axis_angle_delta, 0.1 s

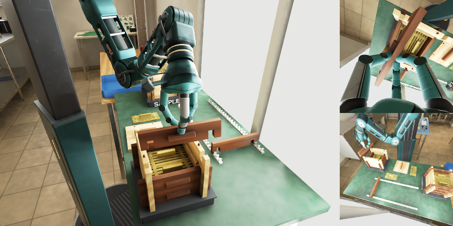R 43 -468 278, -8 -5 -100, 56 82 -9, 7, tips 0 -21 152, 6 4 149, -6 4 148. Base. Camera -263 -769 562, 58 64 -50, 73 -68 -2

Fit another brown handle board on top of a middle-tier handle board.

position: -2.2 -0.9 -3.0; rotation: 0.66 0.12 0.74 9.5; gripper: 0.0; thumb: 0.0 2.8 -1.7; index: -1.3 -0.8 -0.9; middle: 1.3 -0.8 -1.0
base: 0.0 0.0 0.0
